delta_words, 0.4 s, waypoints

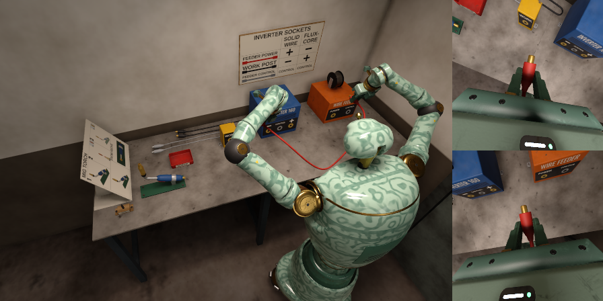R 621 832 1081, -12 92 38, 95 1 30, 23. L 143 837 931, -18 93 32, 87 0 50, 23. Base. Camera 2020, -2 74 67, 100 3 0

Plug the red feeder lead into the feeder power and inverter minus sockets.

R right 0 tipaway 0 close 23 L right 0 tipaway 0 close 23 B500500500
